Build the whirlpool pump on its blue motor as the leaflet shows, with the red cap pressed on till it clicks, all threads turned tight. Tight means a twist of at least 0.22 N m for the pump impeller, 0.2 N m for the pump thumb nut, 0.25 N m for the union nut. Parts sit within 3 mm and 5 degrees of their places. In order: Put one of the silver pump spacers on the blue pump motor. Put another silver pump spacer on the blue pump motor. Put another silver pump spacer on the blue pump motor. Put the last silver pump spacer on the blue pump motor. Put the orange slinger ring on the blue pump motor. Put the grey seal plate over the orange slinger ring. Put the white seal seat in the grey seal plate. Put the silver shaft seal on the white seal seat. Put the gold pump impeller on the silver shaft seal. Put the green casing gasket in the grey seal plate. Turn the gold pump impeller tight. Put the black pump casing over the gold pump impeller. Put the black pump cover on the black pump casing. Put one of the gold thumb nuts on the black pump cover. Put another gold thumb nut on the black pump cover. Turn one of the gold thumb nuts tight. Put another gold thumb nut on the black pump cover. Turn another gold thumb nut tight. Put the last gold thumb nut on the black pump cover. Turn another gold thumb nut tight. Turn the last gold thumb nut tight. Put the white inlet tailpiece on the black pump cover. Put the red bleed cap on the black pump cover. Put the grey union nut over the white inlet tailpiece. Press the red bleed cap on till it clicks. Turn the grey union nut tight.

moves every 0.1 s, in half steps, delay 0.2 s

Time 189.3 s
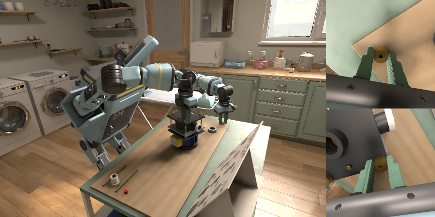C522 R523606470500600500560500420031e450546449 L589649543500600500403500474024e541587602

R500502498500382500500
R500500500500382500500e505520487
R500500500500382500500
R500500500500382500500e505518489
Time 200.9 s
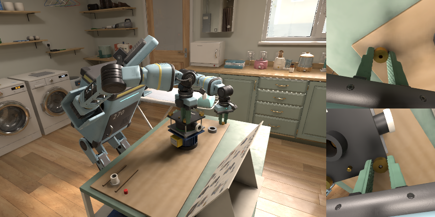C522 R523607471501600500556500417025e449546449 L589650543500600500403500474024e541587602

R502498500500382500500
R500500502500382500500e507520487
R500500500500382500500
R500498500500382500500
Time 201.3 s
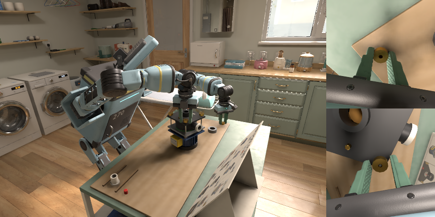C522 R523607470500600500600500491034e450551446 L589649543500600500403500474024e541587602

R500502500500382500500e505520489
R500500500500384500500
R500498502500382500500e505520491
R500500500500382500500
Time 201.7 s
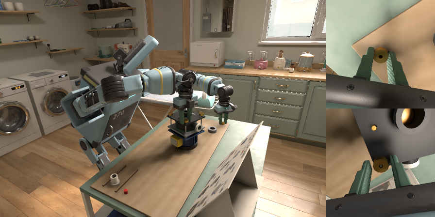C522 R523607470500600500569500572034e451555443 L590650543500600500403500474024e541587602

R500500500500382500500e506514495
R500502500500382502500
R500500500500382500500
R500502500500382500500e504514496
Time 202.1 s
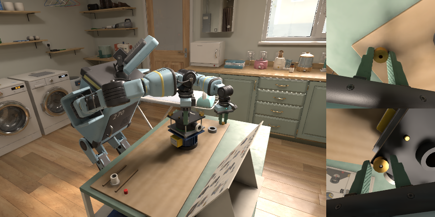C522 R523607470500600500486500599034e452559441 L589649543500600500403500474024e541587602

R500500500500382500500
R500500502500382500500
R500500500500384500500e502512496
R500500500500384500500
